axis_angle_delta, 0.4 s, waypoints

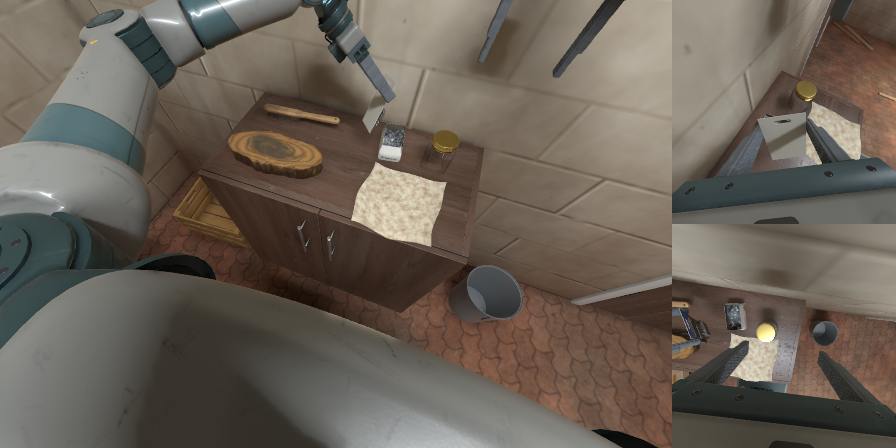R 724 -122 315, 0 0 -100, 0 -100 0, 128. L 717 133 201, 16 -63 -76, -82 -51 25, 78. Camera 118 25 590, 45 18 -88, 36 -93 0

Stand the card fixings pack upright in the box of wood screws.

right position: 0.0 0.0 0.0; rotation: 0.52 -0.84 0.13 0.1
left position: 1.6 -3.1 -1.6; rotation: -0.56 -0.63 -0.54 30.8; gripper: 7.2
